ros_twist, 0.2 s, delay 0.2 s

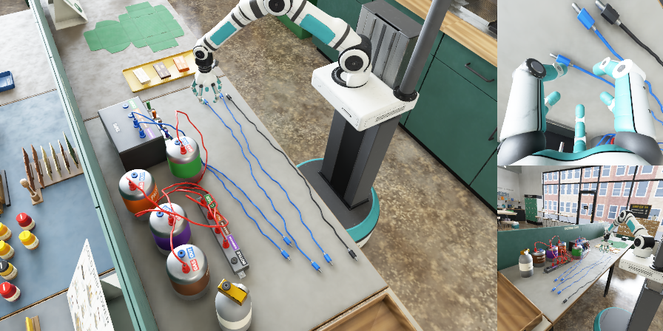R 516 -413 86, 0 0 -100, 31 95 0, 75, tips 0 -45 147, 43 -14 146, 27 37 146, -27 37 146, -43 -14 147. Base. Camera 1008 910 1285, -30 -56 -78, -88 47 0

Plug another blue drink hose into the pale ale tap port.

twist: {linear: {x: -0.024, y: -0.020, z: -0.090}, angular: {x: 0.00, y: 0.00, z: 0.26}}
gripper: {position: 0.069}
thumb: {thumb_x: 0.000, thumb_y: 0.027, thumb_z: -0.001}
index: {index_x: -0.021, index_y: 0.007, index_z: 0.000}
middle: {middle_x: -0.010, middle_y: -0.016, middle_z: 0.000}
ring: {ring_x: 0.012, ring_y: -0.020, ring_z: 0.000}
little: {little_x: 0.026, little_y: 0.011, little_z: 0.000}
cmd_vel: {linear: {x: 0.000, y: 0.000}, angular: {z: 0.00}}
